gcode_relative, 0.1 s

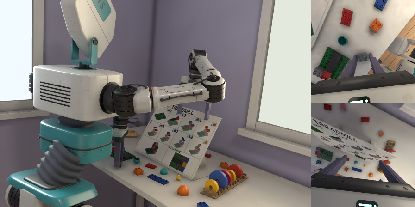R 474 -284 264, 0 0 -100, 0 -100 0, 128. L 270 -35 20, 0 0 -100, -89 -46 0, 47. Base. Camera -829 -948 584, 82 54 -19, 57 -82 7

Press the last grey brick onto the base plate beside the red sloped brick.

T2 G91 G1 X0.0 Y0.0 Z0.0 A0.0 B0.0 C0.0 S6.6
